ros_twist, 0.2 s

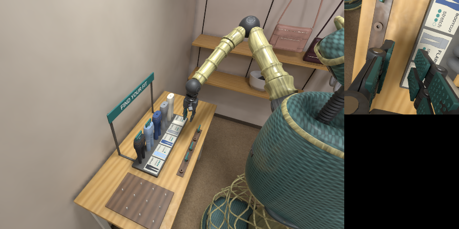R 553 -262 191, 1 0 -100, 100 -8 0, 32. Camera 413 579 963, 21 -71 -67, -95 -32 4

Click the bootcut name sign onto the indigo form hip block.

twist: {linear: {x: -0.116, y: -0.111, z: -0.181}, angular: {x: 0.00, y: 0.00, z: 0.00}}
gripper: {position: 0.032}
